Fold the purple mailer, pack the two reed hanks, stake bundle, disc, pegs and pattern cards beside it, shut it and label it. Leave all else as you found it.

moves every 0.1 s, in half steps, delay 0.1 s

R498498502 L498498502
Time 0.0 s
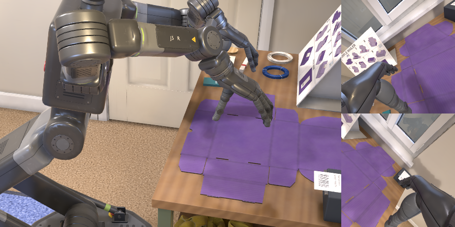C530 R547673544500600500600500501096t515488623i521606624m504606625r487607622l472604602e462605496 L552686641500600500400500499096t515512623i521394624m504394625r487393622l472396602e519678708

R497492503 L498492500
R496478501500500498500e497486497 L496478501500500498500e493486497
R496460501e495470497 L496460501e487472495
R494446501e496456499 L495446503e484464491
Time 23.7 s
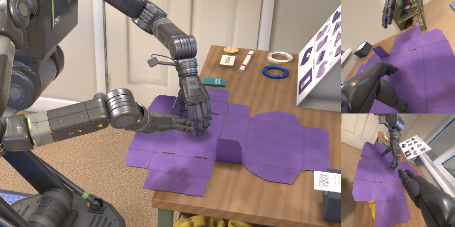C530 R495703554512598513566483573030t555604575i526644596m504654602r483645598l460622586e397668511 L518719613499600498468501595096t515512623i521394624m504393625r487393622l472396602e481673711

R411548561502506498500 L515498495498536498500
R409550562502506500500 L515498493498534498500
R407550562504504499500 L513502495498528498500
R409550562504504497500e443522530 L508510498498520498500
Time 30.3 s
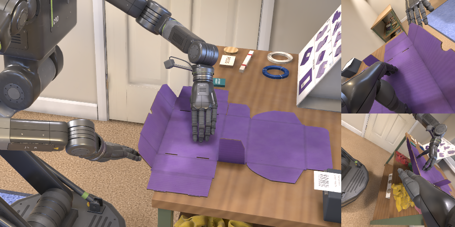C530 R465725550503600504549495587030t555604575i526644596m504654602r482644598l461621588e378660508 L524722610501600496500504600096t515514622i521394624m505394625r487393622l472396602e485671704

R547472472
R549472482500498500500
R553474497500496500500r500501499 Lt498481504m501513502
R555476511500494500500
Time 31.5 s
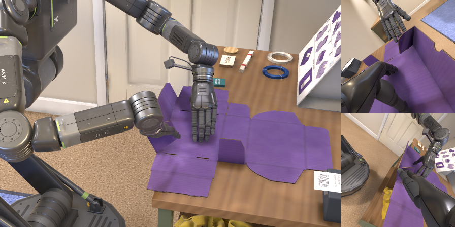C530 R493714559499600495523505597030t555604575i526643597m504653601r482645597l461621588e414672516 L524722610501600496501504600096t515513623i521394624m504394625r487393622l472396602e485671704

R503510536490476502500m500500501 Lt499480504
R496508521498484500500
R497498507500496500500
R500478488500508500500
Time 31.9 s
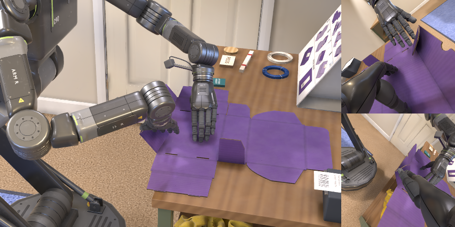C530 R494715565499599488508512599030t555604575i526643597m504654602r482645598l461621588e422674520 L524722610501600496501504600096t515513623i521394624m504393625r487393622l472396602e485671703

R498458472502518500500 Lm501514502
R494444460508522498500i501501499
R488436453514520497500
R486436442514516497500
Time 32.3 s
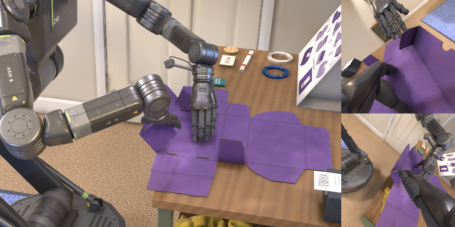C530 R494705559498600492520509598030t555604575i527644597m504653602r482645598l461621588e420671516 L524722610501600496501504600096t515513623i521394624m504393625r487393622l472396602e485671703

R483442426i500499500
R486460433
R493480465
hold
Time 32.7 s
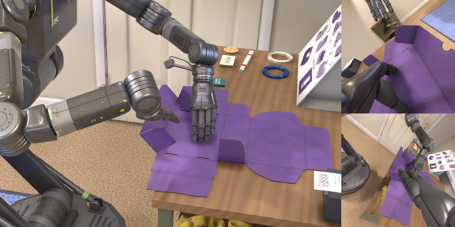C530 R491695546499600497525503597030t555604575i527643597m504653602r482645598l461621588e413664510 L524722610501600496501504600096t515513623i521394624m504393625r487393622l472396602e485671704

hold
Ri500500501
R496506501500504500500 Lt499481504
R479516498500516500500
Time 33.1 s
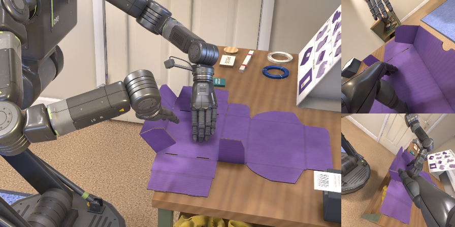C530 R491695546499600497525504597030t555604575i527643597m504653602r482645598l461621588e413663509 L524722610501600496501504600096t515513623i521394624m504393625r487393622l472396602e485671703

R462528494500530498500 Lt499482504
R451534492502538498500
R449534492502542498500
R449534492502542500500 Lt499482504
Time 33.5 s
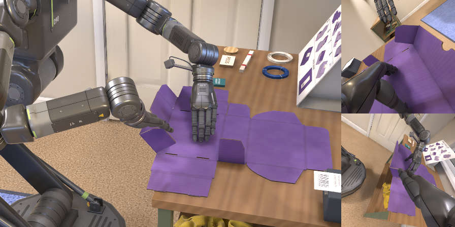C530 R484700544499600497544503590030t555604575i527643597m504653602r482645598l461621588e402661507 L524722610501600496501504600096t515513623i521394624m504394625r487393622l472396602e485671704

R449536492500542500500 Lm500514502
R447536490500542500500 Lt500483504
R445536489500540500500e444466495
R443534489500540500500e447474501
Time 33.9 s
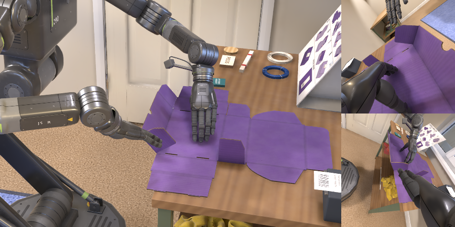C530 R474706543499600498569502573030t555604575i527643597m504653602r482645598l461621588e385652503 L524722610501600496501504600096t515513623i521394624m504394625r487393622l472396602e485671703

R443536491502540500500e447490509
R444536495502540500500e448506517 Lt500483504
R446536495502540500500e446522525 Lm501514502
R450534496500540498500e448536533
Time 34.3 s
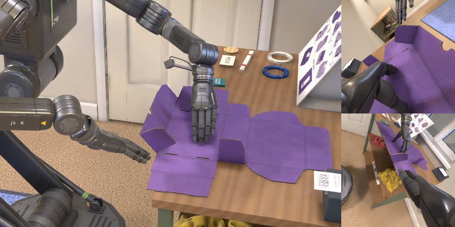C530 R465713541499600499586501551030t555604575i527643597m504653602r482645598l461621588e372647505 L524722610501600496501504600096t515513623i521394624m504394625r487393622l472396602e485671703

R454540495500538498500e451544539 Lt500484504
R463556499500530500500
R478574502500518500500
R493584506 Lm501513502
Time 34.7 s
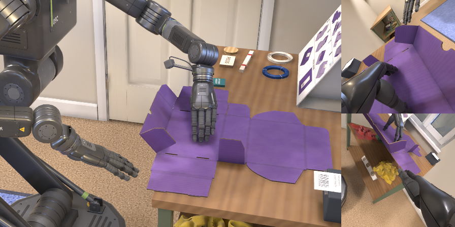C530 R457722540500600500596500529030t555604575i527643597m504653602r482645598l461621588e358655515 L524722610501600496501504600096t515513623i521394624m504394625r487393622l472396602e485671703

R507578507500502500500
R520556506
R530530508
R535510511 Lt500483504
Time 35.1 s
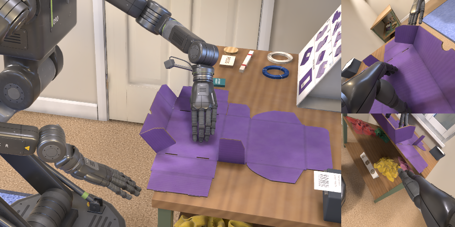C530 R459736541500600500596500527030t555604575i527643597m504653602r482645598l461621588e360664518 L524722610501600496501504600096t515513623i521394624m504394625r487393622l472396602e485671703

R538498515
R529476514
R520458508500498500500
R524456497501490496500
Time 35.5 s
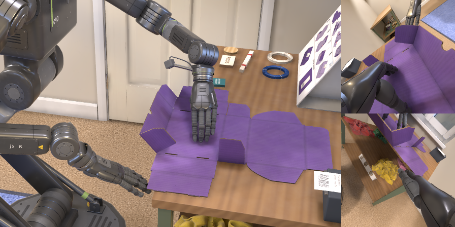C530 R466733543500600500596500527030t555604575i527643597m504653602r482644598l461621588e366669519 L524722610501600496501504600096t515513623i521394624m504394625r487393622l472396602e485671703

R537464490502480491500
R552472483504472489500m500499500e568486465 Lt500483504
R560478482504466491500r500501499e576496472
R556476486506462491500m500501498 Lm502513502
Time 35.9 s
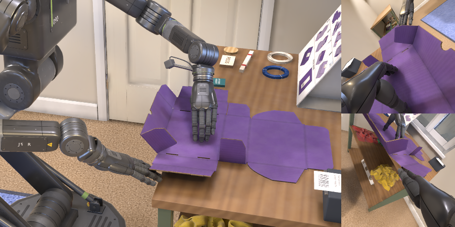C530 R474727541505600502591495541028t555604575i527643598m504651605r482645598l461621588e373665513 L524722610501600496501504600096t515513623i521394624m503394625r487393622l472396602e485671703

R551470491506462491500i500501499m500503497
R546468497505462493500i499502498m500502499
R545468501505460493500i499502498
R549468508507460493500i499501498
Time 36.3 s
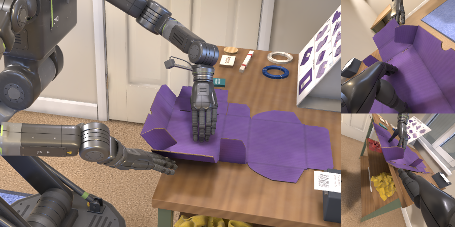C530 R485721539508599507576489564030t555604575i527643598m504654601r483645597l461621588e385664509 L524722610501600496500504600096t515513623i521394624m504394625r487393622l472396602e485671703

R550470516511462492500
R550472524511462492500
R549474531511462492500i501502497 Lm502512502
R547474541507468494500i501502497m500497503
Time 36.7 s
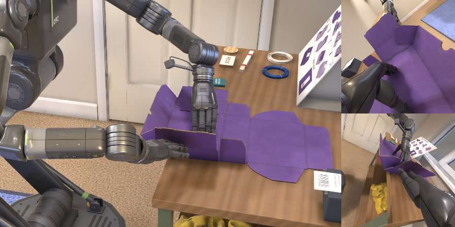C530 R496715543511598516555480581029t555604575i526643597m504653603r483645597l461621588e398670512 L524722610501600496500504600096t515513623i521394624m504394625r487393622l472396602e485671704

R541476551504476497500i501501499m500501498
R531476551500484500500i500500501m500502496
R521472545500492500500m500504494
R512462528
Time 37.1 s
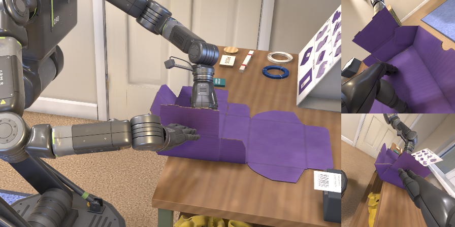C530 R504709552509597520541478588029t555604575i527644596m504651604r483645597l460621588e412673516 L525722610501600496500504600096t515513623i521394624m504394625r487393622l472396602e485671704

R502450510500500500500m501503496
R492434483m501503497l500499500 L490532510m502512502
R486424464m501504496 L490526510t499483504
R487436468 L490508512
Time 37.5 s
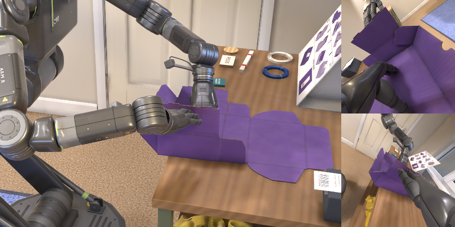C530 R504698552509597520540478589031t555604575i527644597m505654600r483645597l461620589e415670515 L524722610501600496500504600096t515513623i521394624m504394625r487393622l472396602e485671704

R490456484m500501500l499504495 L490484518
R491472498m500497504 L492458538500498502500
R491480504 L494434558500494500500t501494501m500498500
R490484510 L494426579502492500500t501510498m499491499e504462560
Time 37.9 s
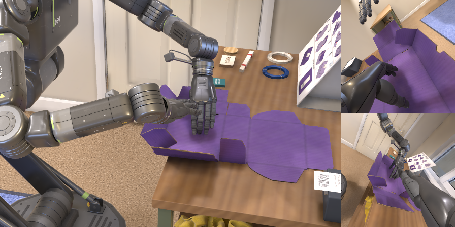C530 R503689548509597521541478589031t555604575i527644597m505655600r483645597l461620588e414666511 L524717615500600497500503600082t514497627i521394624m506405627r487393622l472396602e485669707

R493486518498502500500 L491426588502490502500t501515497m498490498
R504490538496512503500 L492428591502490502500m499493499
R511494563493524507500 L490434592502490502500t500507498
R517496580490530510500 L478456592502492502500
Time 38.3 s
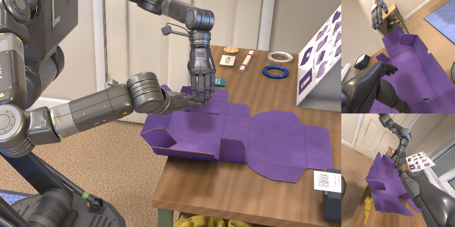C530 R503686554509598518545480587030t555604575i527644597m505653602r483645597l460621588e414665511 L522702632500600498493502600096t515510624i521394624m504394626r487393622l472396602e484662724

R518496586489532508500 L464484593500494500500
R518496588489532508500 L450508596500494500500
R516496589489532508500 L442522596498494500500
R518496586490532510500 L438530596498496500500
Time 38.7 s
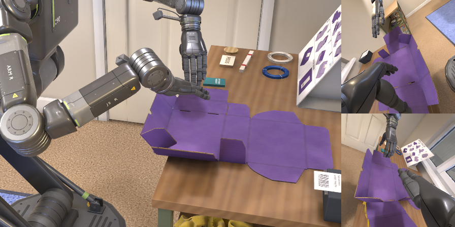C530 R507686570505599509564490576030t555604575i527644597m505653602r483645597l460621588e421667514 L515699651501600498488502599096t515512623i521394624m504394626r487393622l472396602e474656741

R518498586490532510500 L438532596498496500500
R516508587491528508500 L438532594498496500500
R513520585493522506500 L436532595498496500500
R511538582496514503500 L436530595498496500500
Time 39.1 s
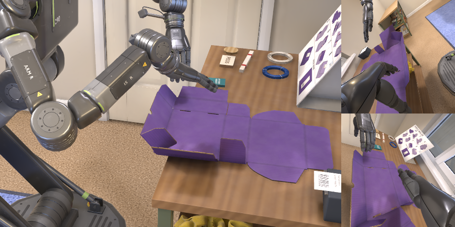C530 R511686587499600502579500561030t555604575i527644597m505653602r483645597l460621588e435670523 L503704670501600496486504599096t515512623i521394624m504394626r487393622l472396602e457648758

R510550580 L437530593498496500500
R508560578 L437530593498496500500
R505558573 L440528588498496500500
R501538545 L461518557
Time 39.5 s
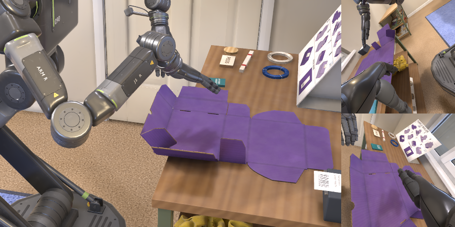C530 R513696604498600501582501558030t555604575i527644597m505653602r483645597l460621588e442676535 L491710689501600495482505598096t515512623i521394624m504394626r487393622l472396602e442630768

R498518519 L482510524500498500500
R498504500
hold
hold
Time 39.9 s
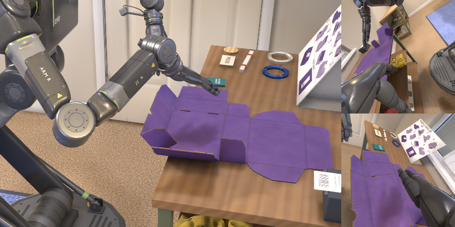C530 R514699608498600501582501558030t555604575i527644597m505653602r483645597l460621588e443678539 L488712694501600494481506598096t515512623i521394624m504394626r487393622l472396602e438622769

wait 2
R495500497
hold
R497500496
R498500498
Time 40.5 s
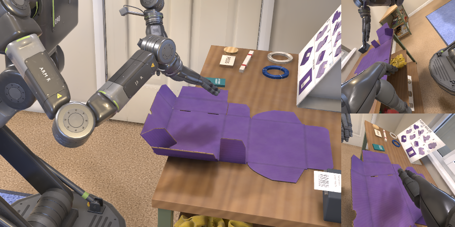C530 R514699608498600501582501558030t555604575i527644597m505653602r483645597l460621588e443678539 L488712694501600494481506598096t515512623i521394624m504394626r487393622l472396602e438622769

hold
hold
Rt503498500i500498502l500500499
Rt519481511i498490511m499493507r500498502
Rt522453529i496479519m499481515r502489510l501500500
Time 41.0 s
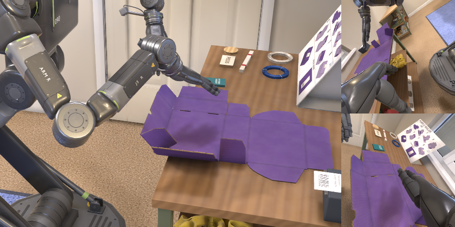C530 R514699607498600501582501558030t557603575i526643598m505653602r483645597l461620589e443678539 L488712694501600494481506598096t515512623i521394624m504394626r487393622l472396602e438622769

Rt500424544i495470522m499466520r503482515l505495505
Rt457410540i496472517m500467516r504470519l509489510
Rt445428522i498482509m500472508r503473514l509488510
Rt458459505m500485503r502482508l506492506
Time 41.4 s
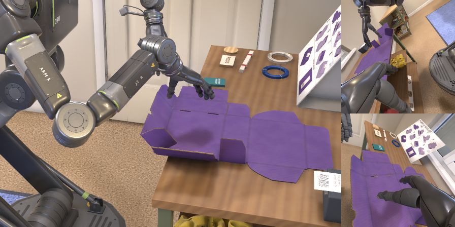C530 R514699608498600501581501558082t551517624i521611622m504617624r486620616l468610598e443678539 L488712694501600494481506598096t515512623i521394624m504394626r487393622l472396602e438622769

Rt481481497r501492503
Rt489493497
hold
Rt495499499 Lt514491502i500494498m500498499
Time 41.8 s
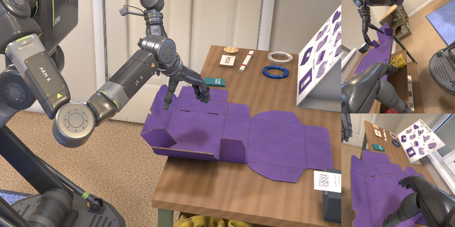C530 R514699607498600501581501558096t518489623i521606624m504607625r488607621l472602604e443678539 L488712694501600494481506598096t515512623i521394624m504394626r487393622l472396602e438622769

Lt545465498i502485493m500488497r499494498l499499499
Lt559434481i504470481m500469490r498484493l497496498
Lt542414461i505470478m500460480r496469483l493489492
Lt502418453i504476479m500472484r496475485l489481483
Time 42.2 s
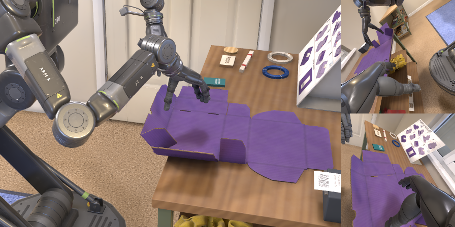C530 R514699607498600501582501558096t515488623i521606624m504607625r488607621l473601604e443678539 L488712694501600494481506598080t570467616i524372612m504371620r486382617l470395602e438622769

Lt481446468i502490489m500487489r497480484l492487488
Lm500494494r499491490l495493493
Lt491492495i500500499m500495496l498497496
Lt494497500i500500499m500497498r500498497
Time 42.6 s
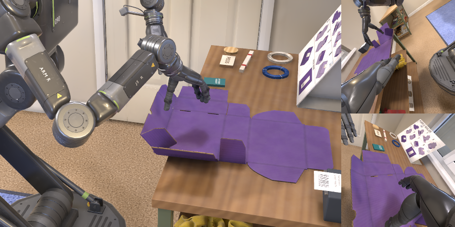C530 R514699607498600501582501558096t515488623i521606624m504607625r488607621l473601604e443678539 L488712694501600494481506598029t560398575i526359601m504349604r483357599l461380589e438622769

Lt496498500i500500499m500499499l499498497
Li500496495
R496504499 L494504499t499499499
R496532499 L488522490t499499499
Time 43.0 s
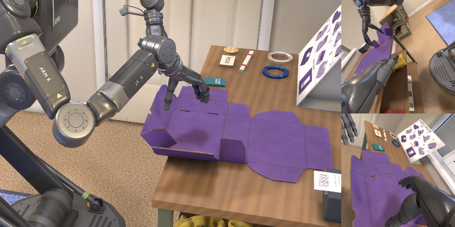C530 R514699607498600501582501558096t515488623i521606624m504607625r488607621l473602604e443678539 L488712694501600494481506598027t556396575i526361602m504347603r483356597l460378586e438622769

R498566500500498500500 L479544478
R498588500 L476558472t501501500
R500588500 L474560473t501501500
R498574500 L474560471t500501500
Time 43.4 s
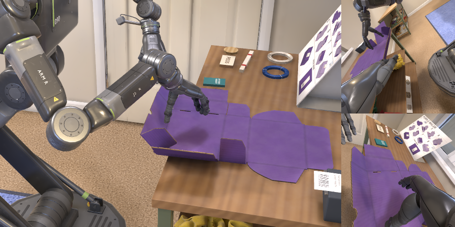C530 R514712608498600501581501559096t515488623i521606624m504607625r488607622l473602604e439682539 L485720690501600494481506598028t555396574i526360601m504347602r483355597l460377585e440628768

R496558501 L475558468
R496540501 L480546463
R496530499 L486532460t499499500
R496522499 L495516464e523548481
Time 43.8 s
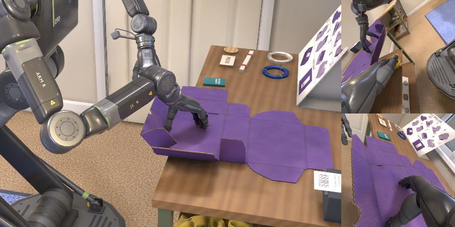C530 R514722608499600501581500559096t515488623i521606624m504605625r488607622l473602604e436685541 L481730683501600494481506598028t555397574i526360601m504347602r483355597l460377585e442639766

R495526497 L507500474
R495526497 L527482490t501500500
Rm500502501 L542468506t501500500
Rm500503501 L548460515
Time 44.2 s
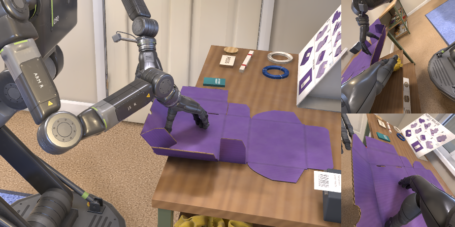C530 R514722608502600503581497559096t515488622i521606624m504604624r488607622l473602603e434686541 L484729679501600494481506598028t556396574i526360601m504347602r483355597l460377585e445643764

Rt501500500 L550458514
Rm500504502 L548458504t501501500r500501501
Rt501501500 L545460491500502500500
Rm500505502 L544464475500506500500t499500500r499501501
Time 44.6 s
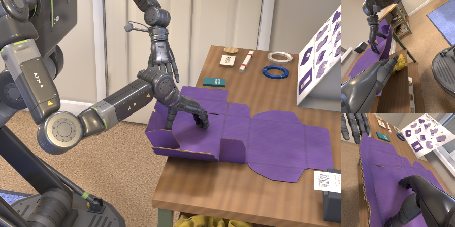C530 R515722608502600503581497559096t515487622i521606624m504604625r488607622l473602603e434686541 L494721681501600494481506598028t556396574i526360601m504347602r483357598l460377585e446641765

L541466463500508500500t499500500r499500501
Rt501502500m500506501 L535474452500514500500r499499500
Rt501503501m500507501 L531480443500520498500r499498498
Rt501505501 L526488436508528498500m500498498r500498497
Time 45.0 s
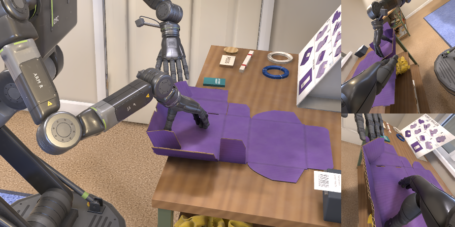C530 R515722608502600503581496559096t515488622i521606624m504604625r488607622l473602603e434686541 L502714674500600494489506599027t555396574i526360601m504349604r482357600l460377585e452646761

Rt501506502 L519492435518532498500r500498498
Rm499508500 L512500438524532499500m501497496r500499499
Rm499508500 L505506444524530499500i501496495m500498498
Rt500504501 L497514458518528498500i502496494m500499500e562524432
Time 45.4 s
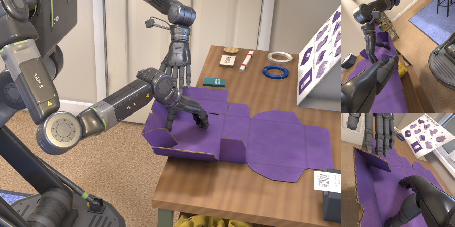C530 R514722608502600503581496559096t516489623i521606624m505605626r488607622l473603603e434686541 L506713662501600506510494599028t555396574i525360601m504346601r482355598l460377585e465656750

Rm499509499 L494518471508524498500i502496494m500501501
Rt500503500 L495508487i502496494
L498494500500500500500i502496494
L501468516498488500500i502496494m500501500
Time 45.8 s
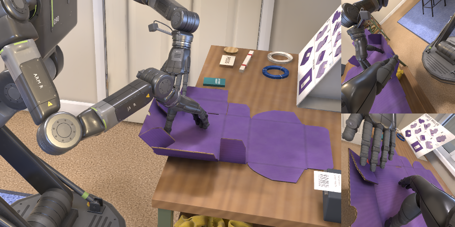C530 R514722608502600503581497559096t516489623i521606624m504607625r488607622l473603603e434686541 L506715657502599511523489597028t555396574i526358600m504349605r482355598l460377585e472659742

L504446530496480501500i502497494m500501500
Rm499506500 L505434542490478500500i501497494m500496495
L503432553486480501500i500497495
L504436569488488502500i499498497
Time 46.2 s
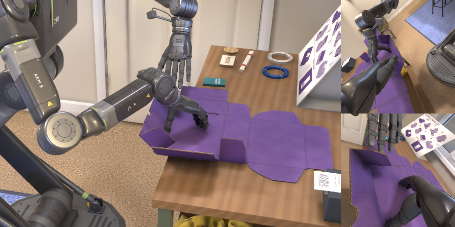C530 R514722608502600503581497559096t516489622i521606624m504608625r488607622l472603603e434686541 L506704663501600507510493599027t555396574i528357598m504351608r482355598l460377585e469653748

L508444580
Rt500503501m499505501 L508466558i500499498m500501500
L503488526i500499498
R495524497t500503501 Li500498497m500497496
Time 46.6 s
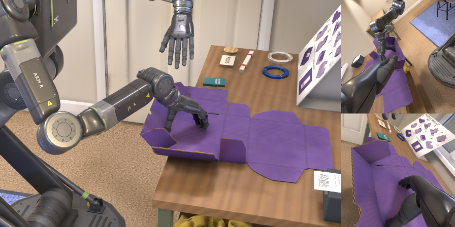C530 R514722608502600503581497559096t515489622i521606624m504607625r488607622l472603603e434686541 L508694675500600502507498600027t555396574i527358599m504351608r482355598l460377585e460644757

Rm499505500 Lm500494493
hold
hold
Lm500497496
L500502498m500501500
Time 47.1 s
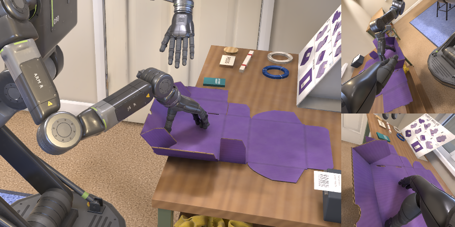C530 R514722608502600503581497559096t515489623i521606624m504607625r488607622l472603603e434686541 L508694676500600503507497600028t555396574i526359600m504349605r482355598l460377585e460644758

hold
Rm499504500 L500502498m500497495
hold
hold
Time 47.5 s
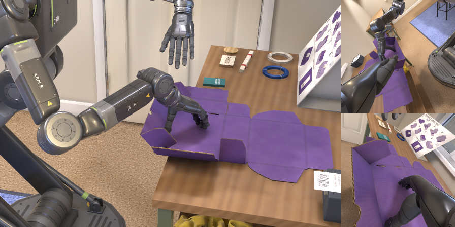C530 R514722608502600503581497559096t515489623i521606624m504607625r488607622l472603603e434686541 L508694675500600503507497600026t555396574i526359600m504351608r482355598l460377585e460644757

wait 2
Rm499503500 Lm500501500
L509508502500496500500m500497496
L545526511496488501500
L581542518492480502500
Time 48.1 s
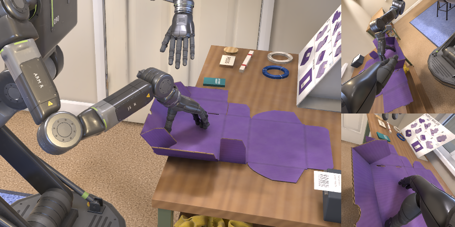C530 R514722608501600503581497559096t515489623i521606624m504607625r488607622l472603603e434686541 L509694676500600503506497600026t555396574i526358600m504352608r482355598l460377585e460644757

L598552521488476502500
Rm500502501 L599552523490476502500e542540455
L599552523490476502500e548538447
L601550522490474502500
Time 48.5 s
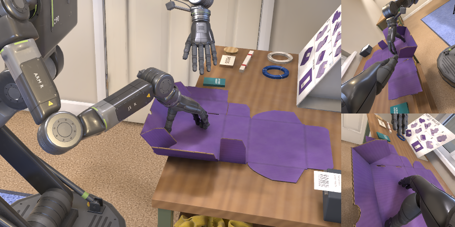C530 R514722608501600502581497559096t515489623i521606624m504607625r488607622l472603603e434686541 L526703679497600496491504600027t555396574i526358600m504350606r482355598l460377585e465650752

L598552521490474502500
R493524497497500505500m499502502 L594552519490476502500
R493522497496500499500 L581552516492480502500
R491520498494500491500 L561552508494484501500
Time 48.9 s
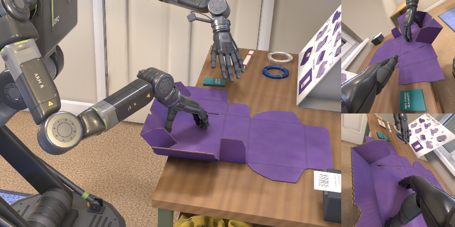C530 R514722608502600502581497559096t516489623i521606624m504607625r488607622l472603603e434686541 L547714684496599488474510596027t555396574i526358599m504350606r482355598l460377585e472657743

R489518498492500483500 L532552496
R487516497495500476500t499504501 L507552484500496498500
R485514497497500476500m500501500 L494548479
R487514497498500478500m500500499 L490540473
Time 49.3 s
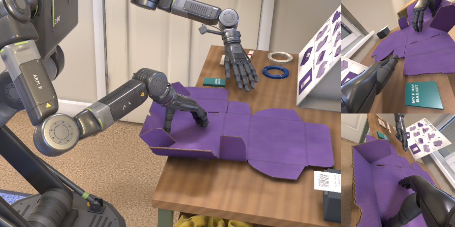C530 R514722608513599498580491559096t516488622i521606624m504608626r488607622l472603603e431688540 L556724684495599485467513594027t555396574i526358599m504350606r482355598l460377585e477662733

Rm500499499 L491524467
Rm501498499 L490512459
Rm501497500 L491504457
Rm501496500 L489502455e523502465
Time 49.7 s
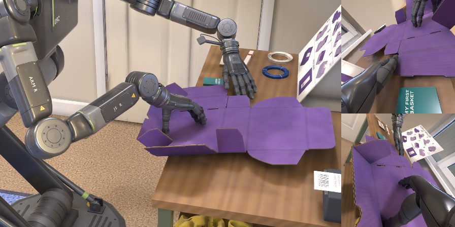C530 R513721608522598497579484559096t515489623i521606624m503610625r488607622l472603603e427689540 L555730678496599485467513593027t555396574i526358599m504350606r482355598l460377585e477666730

R497516496500498502500m501496501 L490500461
R497518496501498506500m501495501 L492498471
R499520496503500516500 L493498485i501498497m500501500
R501522494504500522500m501495501 L493496495m500497496
